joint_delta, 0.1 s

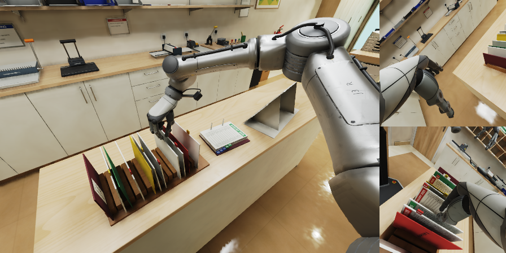R joints 102 47 -94 93 142 -55 -65, 602 -33 191, 0 0 -100, -38 93 0, 0, tips 17 39 135, 17 62 136, 7 47 80, -11 44 71. L joints 0 84 45 129 91 -99 35, 429 500 378, 0 0 -100, -100 -1 0, 104, tips 9 10 133, 25 -112 135, 6 -113 135, -11 -113 131. Torso joints 735. Base. Head -14 38. Camera 139 -19 587, 76 -19 -62, -24 -97 0

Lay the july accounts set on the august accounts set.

R498499499501498502500500t500500500i500500500m500500500r500500500 B500500500
